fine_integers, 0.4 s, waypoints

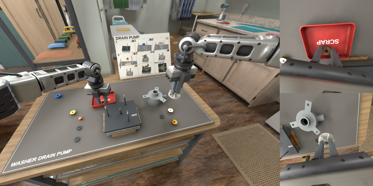R 468 -247 143, 0 0 -100, 7 -100 0, 17. L 567 116 28, 0 0 -100, -22 -98 0, 29. Base. Camera 122 -15 469, 73 -13 -67, -18 -98 0
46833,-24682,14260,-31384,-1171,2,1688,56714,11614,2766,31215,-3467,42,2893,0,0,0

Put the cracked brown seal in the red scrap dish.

46828,-24684,14265,-31390,-1162,-19,1197,56714,11614,2766,31214,-3471,34,4193,-18,-3,0
